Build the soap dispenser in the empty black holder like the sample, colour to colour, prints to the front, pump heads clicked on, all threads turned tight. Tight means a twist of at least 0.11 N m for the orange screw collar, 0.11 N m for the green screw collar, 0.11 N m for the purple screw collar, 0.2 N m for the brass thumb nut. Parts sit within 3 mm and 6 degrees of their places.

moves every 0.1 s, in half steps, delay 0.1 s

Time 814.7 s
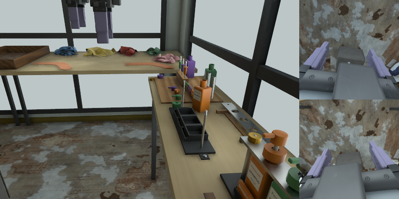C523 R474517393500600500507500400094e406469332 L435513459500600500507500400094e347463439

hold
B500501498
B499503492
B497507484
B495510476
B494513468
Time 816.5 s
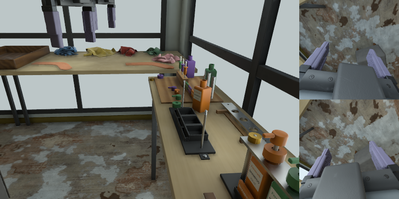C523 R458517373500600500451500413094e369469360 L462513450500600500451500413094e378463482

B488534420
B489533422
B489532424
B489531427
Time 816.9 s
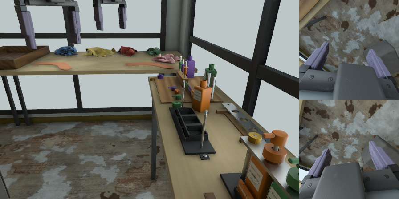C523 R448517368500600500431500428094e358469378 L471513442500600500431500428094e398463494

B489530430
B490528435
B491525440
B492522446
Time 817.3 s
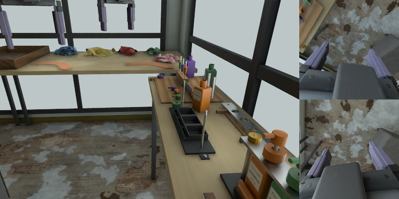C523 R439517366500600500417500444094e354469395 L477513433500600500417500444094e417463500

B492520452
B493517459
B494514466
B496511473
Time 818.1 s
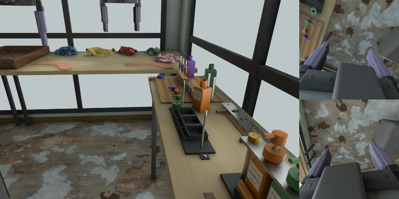C523 R430517366500600500407500463094e352469413 L481513423500600500407500463094e437463501

hold
L502500499
L513500498499496498500
L527498496498488496500
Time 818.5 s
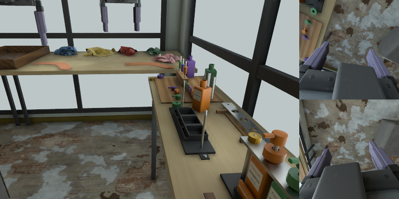C523 R430517366500600500407500463094e352469413 L481513423500600500407500463094e436463501

L544496494495482494500
L563496491494476492500
L576494491491470491500
L592490492489464487500
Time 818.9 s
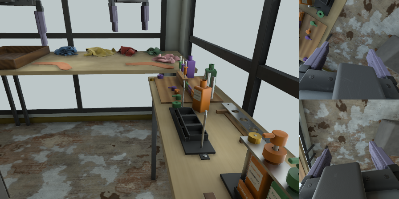C523 R430517366500600500407500463094e352469413 L491513422504600497413502451094e438465497

L602488498488456486500
L614482505487450487500
L621480513482444487500
L624480525482438487500
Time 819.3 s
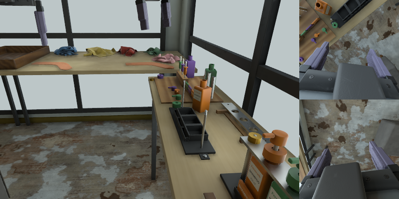C523 R430517366500600500407500463094e352469413 L513510421515598491433503425094e441468487

L623480539480434487500
L620482552479428488500
L606490564479424493500e535504431
L591498575478420496500e536500428
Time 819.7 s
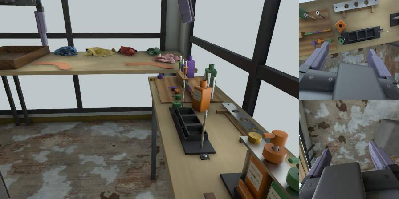C523 R430517366500600500407500463094e352469413 L540506429529595487479493403094e446471472

L572510580475416499500e530496425
L546528582476414505500e528492421
L519544578476414510500e528486421
L496554564476416514500e526480418
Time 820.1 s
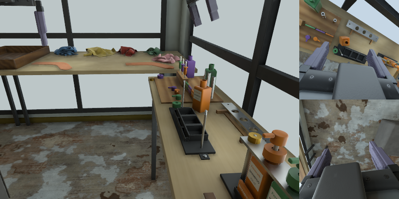C523 R430517366500600500407500463094e352468413 L557508446536593490540475412094e453470454

L479562547479420517500e530474416
L469560527482428518500e531466415
L468554507487440515500e533460419
L477544494493452513500e537454421
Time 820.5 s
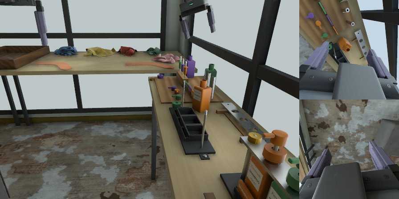C523 R430517366500600500407500463094e352468413 L553521456529596494585471456094e459464435

L482532482496462511500e538450425
L489520474500470509500e539444431
L491516469502476508500e538440434
L490514462502480508500e537438439
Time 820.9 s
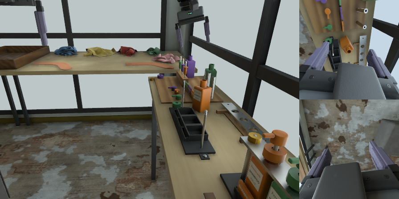C523 R430517366500600500407500463094e352469413 L549529453522597498596478485094e467453418

L487510455503482510500e533436445
L483506448503486510500e528436453
L480506443501488511500e523436457
L477504440499490512500e524438463
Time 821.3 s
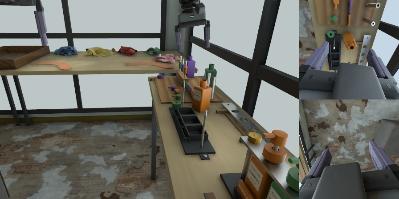C523 R430517366500600500407500463094e352469413 L546531443516599502599484498094e474439406

L479500439498492510500e520442468
L479496441498494510500e515446472
L478494442498496510500e515450477
L480494447498498510500e513454482
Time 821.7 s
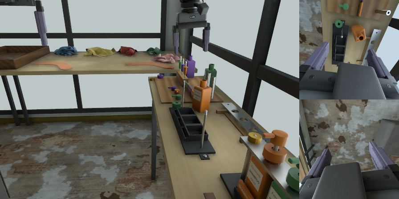C523 R430517366500600500407500463094e352469413 L541531430508600501600492505094e478426399

L483494453499498507500e509462487
L487492460498498505500e505468488
L486494467498500505500e507476492
L491496478500500504500e506480495
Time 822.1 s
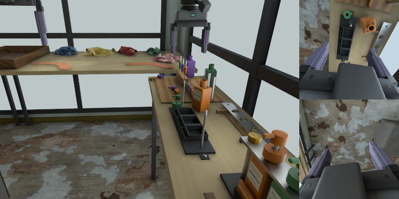C523 R430517366500600500407500463094e352468413 L537530419502600500600498506094e480417395

L496496488e504490498
L500498496
hold
hold
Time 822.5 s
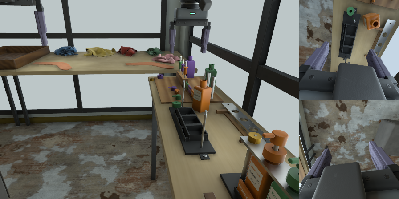C523 R430517366500600500407500463094e352468413 L536529416500600500600500506094e481414394

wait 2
R500502500
R500506500e500506500 Le499502498
R500508500e500510500 L500498500
R500510500e500512500 L500498500
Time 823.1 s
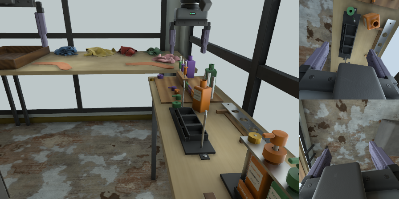C523 R430518366500600500407500463094e352469413 L536529416500600500600500506094e481415394

R500512500e500514500 Le498504496
R500514500e500516500 Le498506496
R500516500e500518500 Le497508495
R500520500e500520500 Le497508495
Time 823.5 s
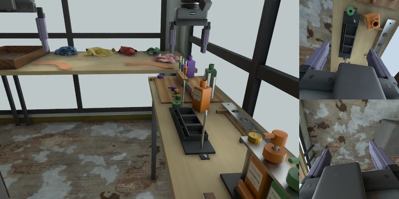C523 R430521366500600500407500463094e352472413 L536529416500600500600500506094e480416393

R500522500e500524500 Le497508495
R500526500e500526500 Le496510493
R500528500e500528500 Le496510493
R500528500e500530500 L500498500e496510493
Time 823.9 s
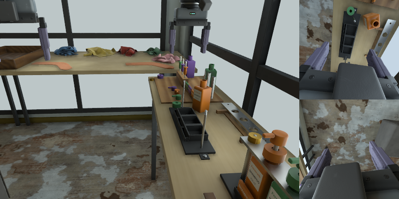C523 R430526366500600500407500463094e352477413 L535529416500600500600500506094e479418392

R500530500e500532500 L500498500e496512493
R500532500e500534500 Le496514493
R500536500e500534500 Le496514493
R500536500e500536500 Le496514493
